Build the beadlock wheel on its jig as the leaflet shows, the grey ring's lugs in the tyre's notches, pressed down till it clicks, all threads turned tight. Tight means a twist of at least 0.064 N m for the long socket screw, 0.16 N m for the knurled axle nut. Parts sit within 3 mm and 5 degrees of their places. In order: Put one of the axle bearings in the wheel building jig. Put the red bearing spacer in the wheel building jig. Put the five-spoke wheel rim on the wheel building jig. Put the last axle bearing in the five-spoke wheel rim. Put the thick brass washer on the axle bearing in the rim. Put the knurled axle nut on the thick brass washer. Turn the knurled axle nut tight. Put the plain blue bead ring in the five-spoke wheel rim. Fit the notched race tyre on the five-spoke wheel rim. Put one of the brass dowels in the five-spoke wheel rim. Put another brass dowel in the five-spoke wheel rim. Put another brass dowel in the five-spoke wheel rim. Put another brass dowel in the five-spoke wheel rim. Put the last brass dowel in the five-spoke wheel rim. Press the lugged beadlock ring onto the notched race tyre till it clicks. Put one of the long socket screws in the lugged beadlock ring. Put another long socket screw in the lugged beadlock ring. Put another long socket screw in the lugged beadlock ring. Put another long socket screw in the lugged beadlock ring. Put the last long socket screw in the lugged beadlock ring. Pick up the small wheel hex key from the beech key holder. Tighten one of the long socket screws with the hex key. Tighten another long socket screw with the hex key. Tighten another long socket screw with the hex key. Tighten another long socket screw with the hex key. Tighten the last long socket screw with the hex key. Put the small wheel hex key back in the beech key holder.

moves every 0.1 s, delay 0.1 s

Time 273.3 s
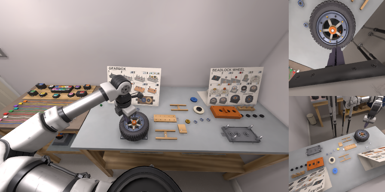C542 R476618334499600499560500420002e411572273 E500542

R500501500500560500500
R500501500500560500500
R500501500500560500500e501495499
R500501500500560500500
R500501500500560500500
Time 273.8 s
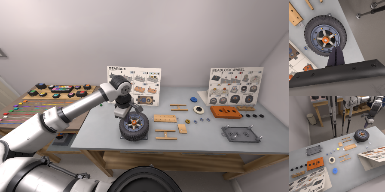C542 R476619334500600500455500410002e411572272 E500542

R500501500499560500500e500503501
R500501500499560500500e500495499
R500501500500559500500
R500501500500559500500
R500500500500560500500
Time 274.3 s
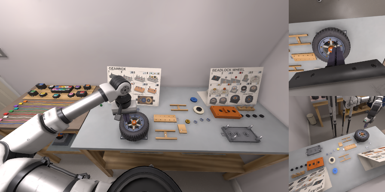C542 R476619334500600500400500499002e411572272 E500542

R500500500500556500500
R500500500500535500500
R500500500500513500500
hold
hold
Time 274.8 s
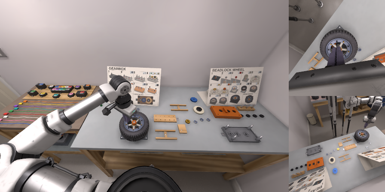C542 R476619334500600500420500560002e411577273 E500542

R500498500500497500500
R500496500500490500500
R500496500500471500500
R500498500500452500500
R500500500500443500500
